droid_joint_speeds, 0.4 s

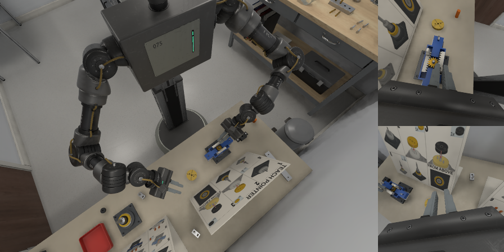R joints 26 43 -19 114 -71 -28 -106, 538 -251 1048, 53 47 -71, 66 -75 0, 17. L joints 55 37 -88 107 -38 -12 -125, 432 58 941, 6 -66 -75, -100 -9 0, 8. Torso joints 901. Base. Camera 617 -207 1837, -36 17 -92, 52 86 -4

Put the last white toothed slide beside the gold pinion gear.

[0.00, 0.00, 0.00, 0.00, 0.00, 0.00, 0.00, 0.85, -0.03, -0.01, -0.01, -0.05, 0.03, 0.01, -0.05, 1.00, 0.000, 0.000, 0.000, 0.000]
